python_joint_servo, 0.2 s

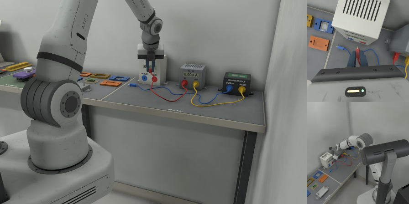R joints -19 25 104 24 31 -48, 606 242 97, 28 32 -91, 75 -66 0, 12. Torso joints 412. Base. Camera -165 -600 399, 63 67 -38, 73 -68 1
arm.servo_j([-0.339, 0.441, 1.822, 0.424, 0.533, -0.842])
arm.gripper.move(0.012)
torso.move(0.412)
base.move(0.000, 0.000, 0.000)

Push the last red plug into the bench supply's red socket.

arm.servo_j([-0.358, 0.450, 1.833, 0.356, 0.476, -0.666])
arm.gripper.move(0.000)
